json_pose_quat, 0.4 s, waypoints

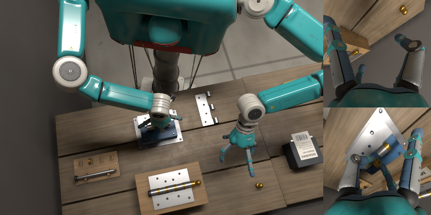R 360 32 970, 0 0 -100, 93 36 0, 19, tips 0 -16 122, 86 0 117, 0 16 122, -85 0 117. L 459 328 1055, 59 7 -81, -37 91 -19, 99, tips 0 56 123, 94 0 110, 0 -56 123, -94 0 110. Base. Camera 619 85 1943, -32 -6 -95, -17 99 0
{"right": {"position": [0.360, 0.032, 0.970], "rotation": [0.000, 0.565, 0.825, 0.000], "gripper": 0.019, "thumb": [0.000, -0.016, 0.122], "index": [0.086, 0.000, 0.117], "middle": [0.000, 0.016, 0.122], "ring": [-0.085, 0.000, 0.117]}, "left": {"position": [0.459, 0.328, 1.055], "rotation": [0.310, -0.209, 0.927, -0.032], "gripper": 0.099, "thumb": [0.000, 0.056, 0.123], "index": [0.094, 0.000, 0.110], "middle": [0.000, -0.056, 0.123], "ring": [-0.094, 0.000, 0.110]}, "base": [0.000, 0.000, 0.000]}

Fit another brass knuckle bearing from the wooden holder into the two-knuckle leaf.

{"right": {"position": [0.360, 0.033, 0.968], "rotation": [-0.001, 0.565, 0.825, 0.001], "gripper": 0.004, "thumb": [0.000, -0.009, 0.118], "middle": [0.000, 0.006, 0.117], "ring": [-0.086, 0.000, 0.117]}, "left": {"position": [0.460, 0.328, 1.055], "gripper": 0.098, "index": [0.097, 0.000, 0.108], "middle": [0.000, -0.057, 0.123], "ring": [-0.097, 0.000, 0.108]}}
